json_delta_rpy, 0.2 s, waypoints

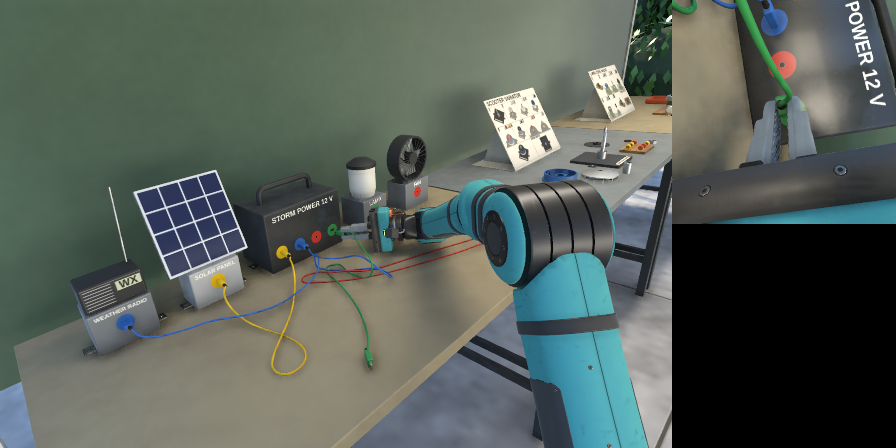R 757 -616 52, 93 37 -8, 9 -2 100, 9. Camera 216 217 500, 52 -76 -39, -84 -53 -9

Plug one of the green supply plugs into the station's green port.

{"arm": {"position": {"x": 1.7, "y": -0.5, "z": 0.4}, "rotation": {"roll": 0.0, "pitch": -0.4, "yaw": -0.2}, "grip": 0.04}}
